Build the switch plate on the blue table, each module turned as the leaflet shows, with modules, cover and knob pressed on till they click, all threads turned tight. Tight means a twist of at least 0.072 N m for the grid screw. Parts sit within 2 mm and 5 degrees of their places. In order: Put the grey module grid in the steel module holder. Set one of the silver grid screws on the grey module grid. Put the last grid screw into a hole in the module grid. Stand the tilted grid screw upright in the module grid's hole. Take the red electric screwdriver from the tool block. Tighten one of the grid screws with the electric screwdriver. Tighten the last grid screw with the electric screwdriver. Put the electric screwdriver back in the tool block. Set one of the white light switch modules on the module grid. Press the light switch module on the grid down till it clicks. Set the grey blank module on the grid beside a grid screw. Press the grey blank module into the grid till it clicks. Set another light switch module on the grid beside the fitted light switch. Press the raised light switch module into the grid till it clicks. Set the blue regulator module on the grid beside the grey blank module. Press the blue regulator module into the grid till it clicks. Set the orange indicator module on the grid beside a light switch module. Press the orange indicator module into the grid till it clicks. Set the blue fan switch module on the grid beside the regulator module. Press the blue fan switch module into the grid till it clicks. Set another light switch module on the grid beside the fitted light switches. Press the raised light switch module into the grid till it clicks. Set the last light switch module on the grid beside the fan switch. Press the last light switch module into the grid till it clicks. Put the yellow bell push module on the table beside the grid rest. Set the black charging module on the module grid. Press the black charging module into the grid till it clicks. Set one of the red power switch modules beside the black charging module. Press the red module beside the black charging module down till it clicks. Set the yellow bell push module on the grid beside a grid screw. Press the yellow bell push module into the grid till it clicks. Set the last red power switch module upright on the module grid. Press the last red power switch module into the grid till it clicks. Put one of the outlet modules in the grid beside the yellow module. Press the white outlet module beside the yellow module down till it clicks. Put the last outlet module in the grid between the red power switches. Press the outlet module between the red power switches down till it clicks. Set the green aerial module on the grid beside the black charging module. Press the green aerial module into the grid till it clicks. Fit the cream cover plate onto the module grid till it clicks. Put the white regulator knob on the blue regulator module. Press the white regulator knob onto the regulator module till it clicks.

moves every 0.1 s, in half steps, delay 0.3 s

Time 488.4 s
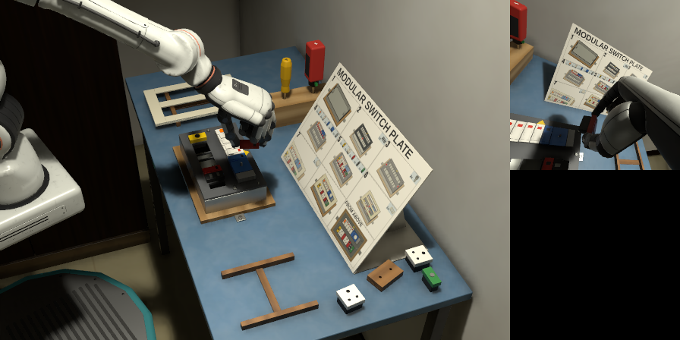C542 R496743547501600498600499501023t521535677i522596678m509564589r485560580l469559573e371631534

R459510539468488499500
R454516543464488499500
R450526548461486496500
R445538552458484494500
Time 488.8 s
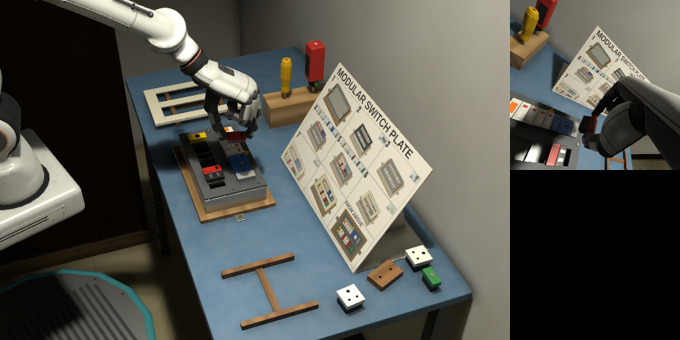C542 R488743554504597476600499509023t521535677i522596678m509564589r485560580l469559573e366631535

R443548555456484493500
R441558554454484491500
R441568554454484491500
R457564538468488494500
